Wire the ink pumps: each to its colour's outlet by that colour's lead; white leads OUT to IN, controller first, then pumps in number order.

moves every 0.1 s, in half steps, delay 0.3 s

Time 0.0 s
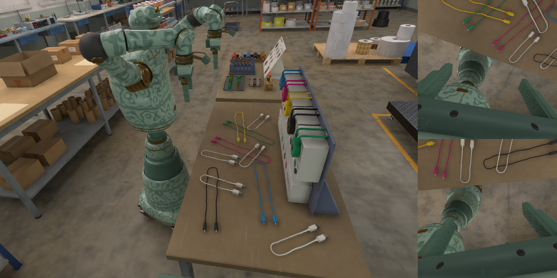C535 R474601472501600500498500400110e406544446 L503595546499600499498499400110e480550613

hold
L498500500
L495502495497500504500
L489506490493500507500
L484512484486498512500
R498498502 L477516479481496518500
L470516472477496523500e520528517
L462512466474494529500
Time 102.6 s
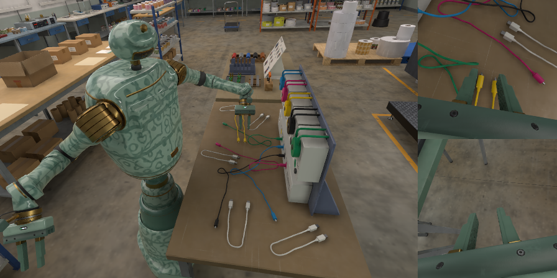C535 R367662332513574435402500480032e348641436 L541680523493574433400500510032e479630589

L498522500
hold
hold
hold
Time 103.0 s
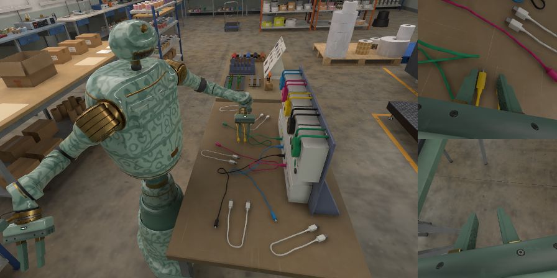C535 R367662332513574435402500480032e348641436 L541692522493574433401500510032e478637584

hold
L505500497
L507502495500502500500
L507508493
L507514493
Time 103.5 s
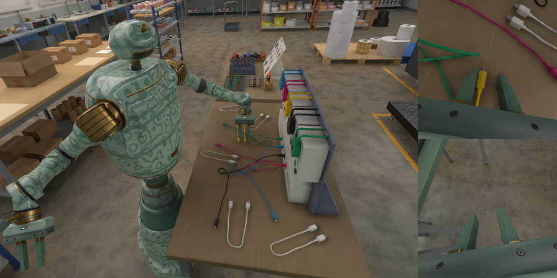C535 R367662332513574435402500480032e348641436 L541693522493574433401500510032e478638584

L505518495
L502516498
L500512502
L498508500
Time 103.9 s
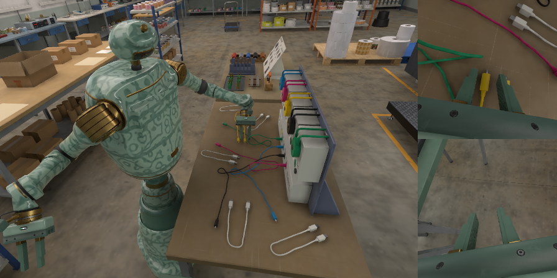C535 R367662332513574435402500480032e348641436 L542695521493574433401500511032e480639582

hold
L500500500
L500500500500500500468
hold
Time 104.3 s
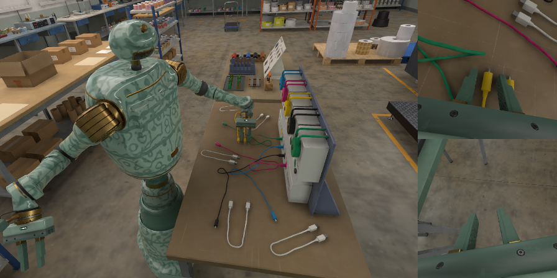C535 R367662332513574435402500480032e348641436 L543698521493574433401500511032e480641581

hold
hold
hold
hold
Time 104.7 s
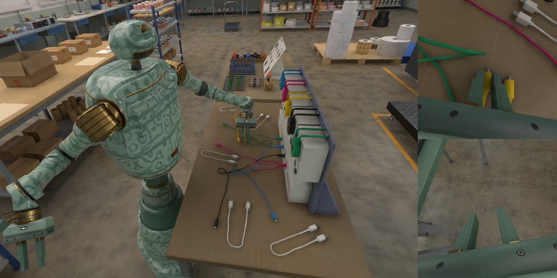C535 R367662332513574435402500480032e348641436 L543698521493574433401500511013e480641581

R505494495500498500500 L500494500
R514486488500496500500 L500486500
R534468471500490500500e483500449 L502466500
R553452453500484500500e477502416 L504448501500498500500
R569438441500478500500e469488391 L510444501500488500500
R577432438500476500500e479488376 L516454502500474500500
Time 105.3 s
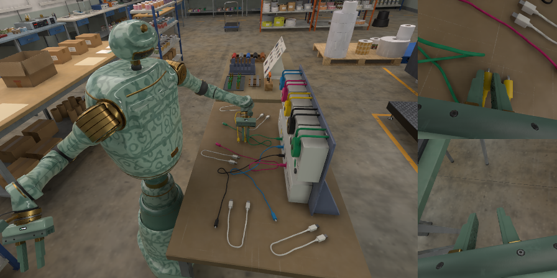C535 R369661331514575435402500478032e346640435 L542696521493574433401500511013e480640581

R585432441500474500500e486480373 L528470504500458500500
R592436446500472500500e489466377 L538484505500446500500
R601444456500470500500e496460384 L541492508500438500500
R608454467498468500500e522482390 L543494510500436498500e471506506
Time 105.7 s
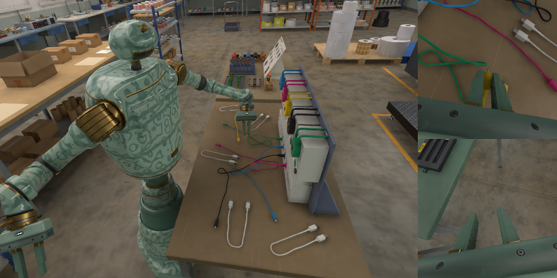C535 R384648319525575438407500463032e341639414 L545686521501574433400500498013e479634586

R615470484498466500500e534496404 L541494510502436498500e475512503
R619486501500466500500e533494420 L541494510502436498500e480516497
R616504520500468500500 L541494512500436498500e486524488
R614520536500470498500 L539494512500436498500e487538476
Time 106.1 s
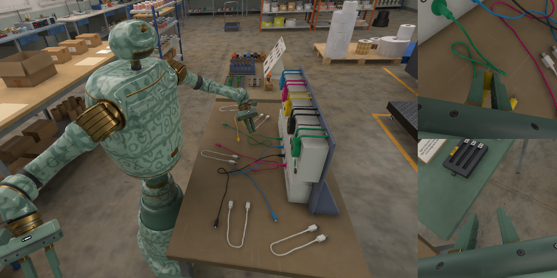C535 R406637310538575445418500443032e342633389 L553684523530574440410500456013e473634588

R608534552500470498500 L539492512500436500500e491552462
R601544559500472498500 L539492512502436500500
R594552566498474498500 L539496512502438498500
R589556569498476500500 L541498510502444498500
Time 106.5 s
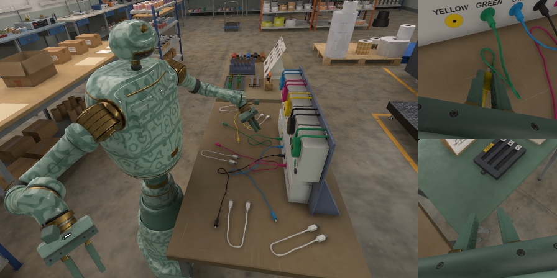C535 R430639315549575455432500426032e348632374 L562682525553574459439500421013e470639586

R585558572500476500500 L548506503500462500500
R582558574502478498500 L555514496500478500500
R575556571500480498500e534524485 L558520492
R566550564500482498500e536528489 L556518492
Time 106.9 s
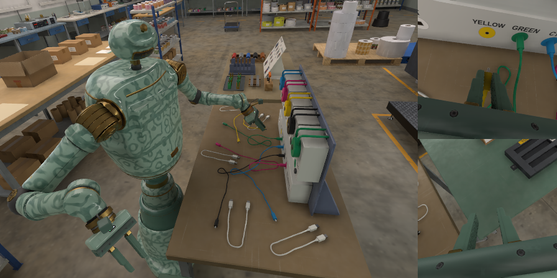C535 R450650329556575464447499415032e354634369 L570681527566574484477500403013e471651574

R544536545500488498500 L539514493500500500500
R525520526500492498500 L521508497
R508508513 L506502499
hold
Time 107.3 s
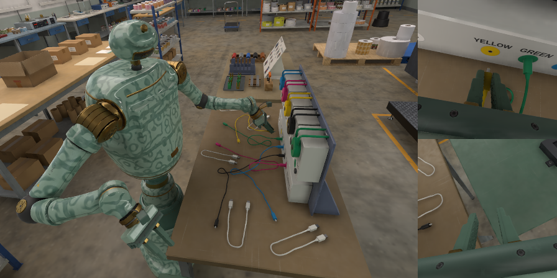C535 R465661342561574472458499409032e361638365 L582685526567574489483500401013e480655565

hold
hold
L502498500
L504494501500498500500
L508492501
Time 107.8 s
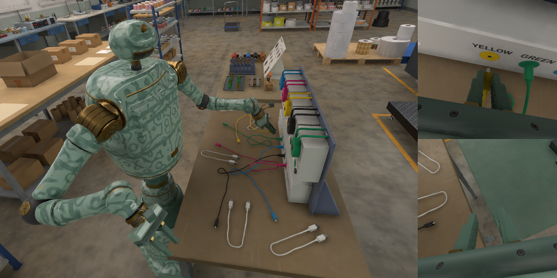C535 R466662344562574473461500408032e363640365 L584686526567574489483500401013e483655564

L510494499
L510498499500500498500
L510498497
L510500497
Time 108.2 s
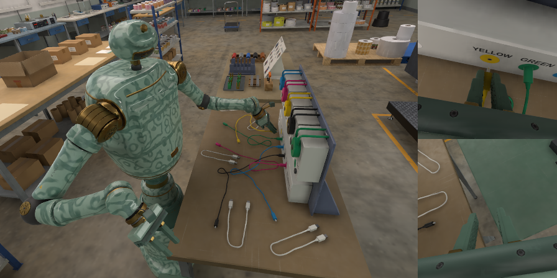C535 R466662344562574473461500408032e363640365 L585685526567574489484500401013e483655563

L510500497
L510500497
L510498497
L510500497
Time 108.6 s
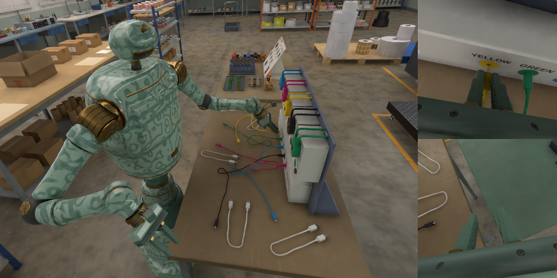C535 R466662344562574473461500408032e363640365 L588685526567573489484500401013e485655562

L510500497
L512498498500500500500
L515498496
L515498496
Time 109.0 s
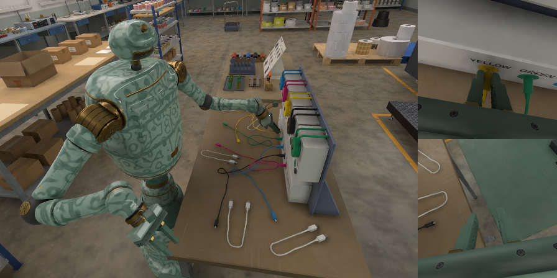C535 R466662344562574473461500408032e363640365 L589685526567573490484500401013e487654561

L517498496
L519498495
hold
L504502499500500500500
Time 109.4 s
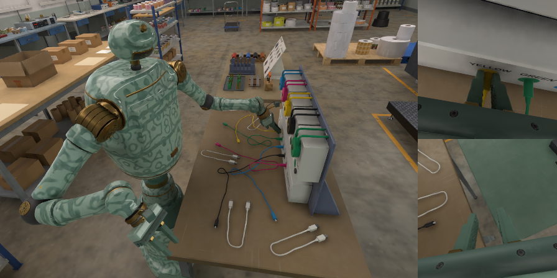C535 R466662344562574473461500408032e363640365 L591685525566574490485501401013e489654560

L504500499500500498500
hold
hold
hold
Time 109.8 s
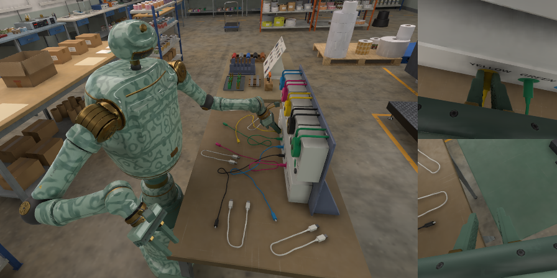C535 R466662344562574473461500408032e363640365 L591685525566574490485501401013e489654560

hold
L505498495498500498500
L509498495
L513498494498502498500
L517498494
L521498493
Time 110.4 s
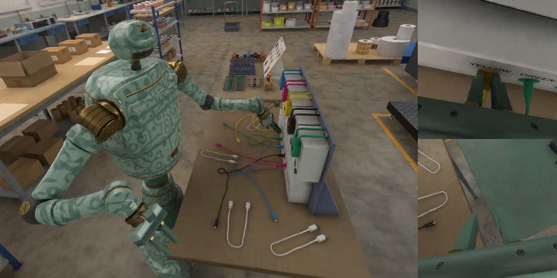C535 R466662344562574473461500408032e363640365 L591685525567574491485501401013e489654560

L525498493
L529498492
hold
L506504499500500500500
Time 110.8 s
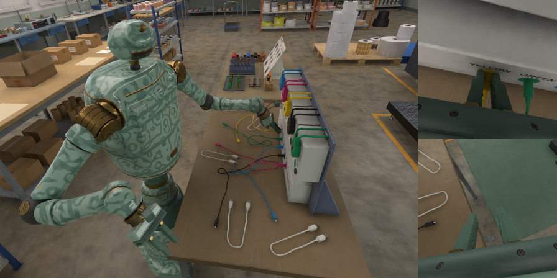C535 R466662344562574473461500408032e363640365 L591685525566575490485501401013e489654559

L506502497498500498500
hold
hold
hold
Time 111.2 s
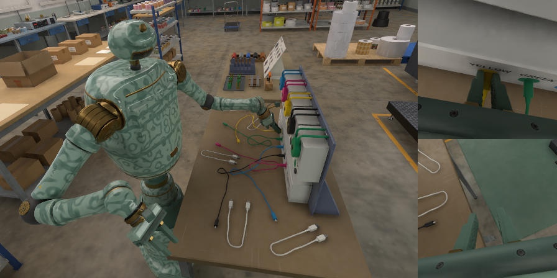C535 R466662344562574473461500408032e363640365 L591685525565575491485501401013e489654559

hold
L509500495
L511498493497502495500
L515496492495502493500
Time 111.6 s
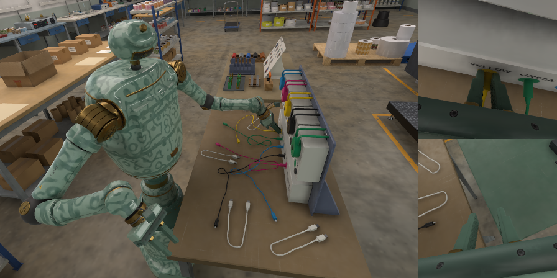C535 R466662344562574473461500408032e363640365 L591685525566575491485501401013e489654560

L519496493495502493500
L523496491
L525496491
L530496490
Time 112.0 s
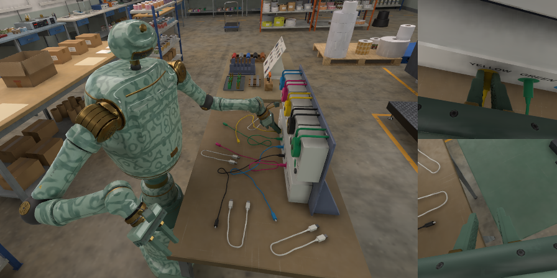C535 R466662344562574473461500408032e363640365 L591685525567574490485500401013e489654560

L534496491
L538496489
hold
hold
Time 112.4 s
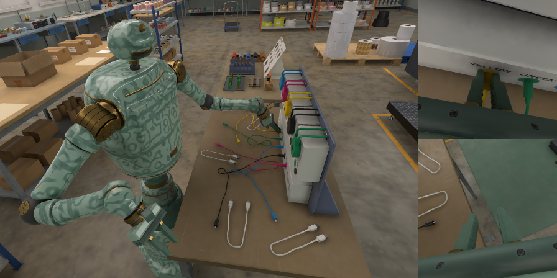C535 R466662345562574473461500408032e363640365 L591685525566574490485500401013e489654559

L508506497500500502500 B500500500
hold
hold
hold
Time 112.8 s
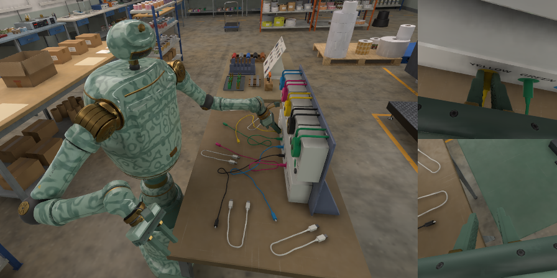C535 R465662345562574473461500408032e363640365 L591685525566575490485500401013e490654559

hold
L511506495499502496500
L508504497497502492500
hold
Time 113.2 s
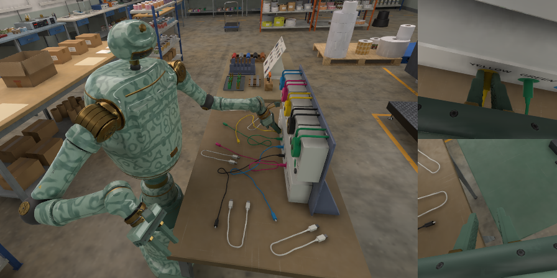C535 R466662344562574473461500408032e363640365 L591685525565575490485500401013e490654559

hold
hold
L502502500500500500500
hold
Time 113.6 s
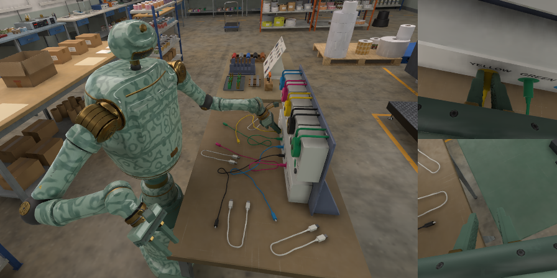C535 R466662344562574473461500408032e363640365 L591685525568573489484500401013e488654560

hold
hold
L500500500
hold
hold
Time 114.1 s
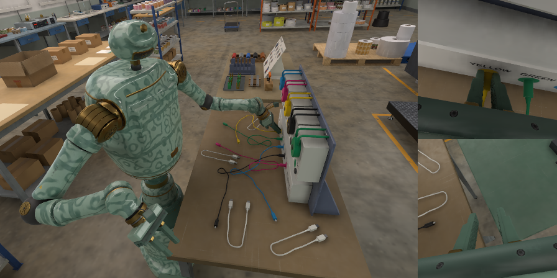C535 R466662344562574473461500408032e363640365 L591685525568573489484500401013e488654560

hold
L500500500500500500510
L500500500500500500508
hold
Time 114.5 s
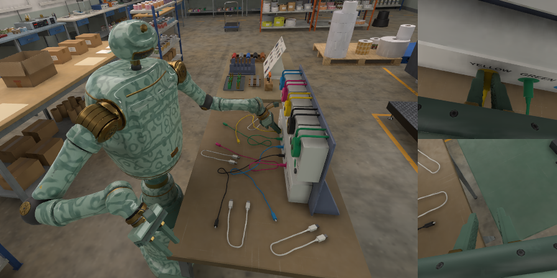C535 R466662344562574473461500408032e363640365 L591685525568573489484500401013e487654560

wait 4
L498502502
L496504501500500500479
hold
hold
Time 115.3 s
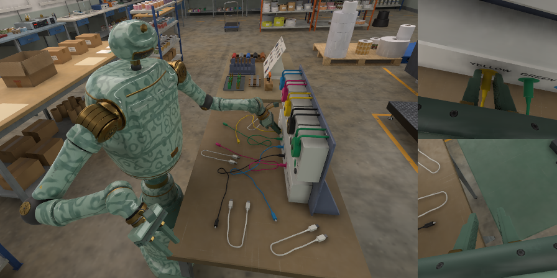C535 R467662344562574473461500408032e363640365 L591685525568573489484500401021e487654560

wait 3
L500498500
L502496498500498502500
L504496499499498504500
L508496497
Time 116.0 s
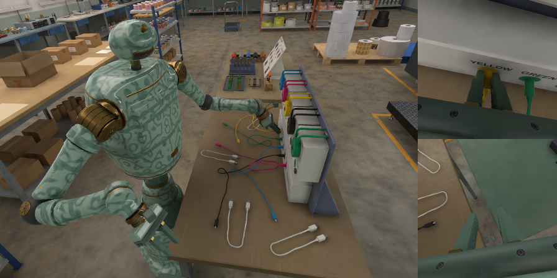C535 R467662344562574473461500408032e363640365 L590686526568572489484500401013e487654561

L512496498500500500500
L515496496
L519496497
L521496497
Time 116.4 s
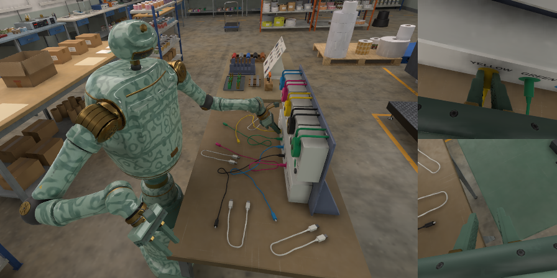C535 R466662344562574474461500408032e363640365 L590686526566574490485500401013e488654560

L525496495
hold
hold
L512498498498500498500
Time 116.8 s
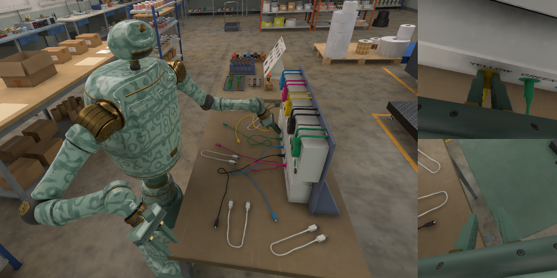C535 R466662344562574474461500408032e363640365 L591686526565575490485500401013e489654559

L502500500500500500500
L500500500
hold
L506500497
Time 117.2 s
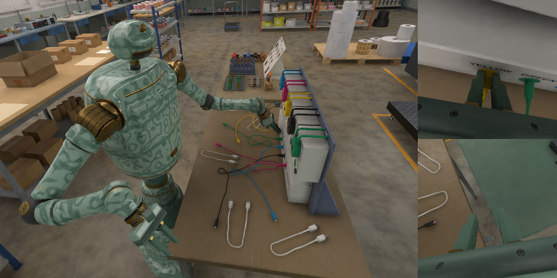C535 R466662344562574473461500408032e363640365 L591686526565576490485500401013e490654559

L513502496
L517502496
L521504497
L523504495
